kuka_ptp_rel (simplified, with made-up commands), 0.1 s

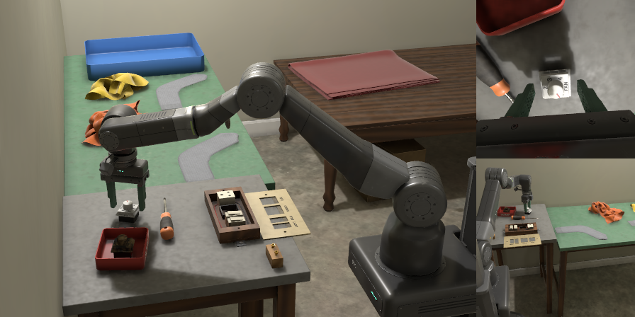R joints 18 62 39 0 79 -83, 706 -284 44, 0 0 -100, 90 -43 0, 66. Torso joints 385. Base. Camera 758 1290 960, -19 -87 -45, -98 21 -1

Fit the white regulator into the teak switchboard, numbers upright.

PTP_REL {A1 0.00, A2 0.09, A3 0.17, A4 0.00, A5 -0.27, A6 0.00}
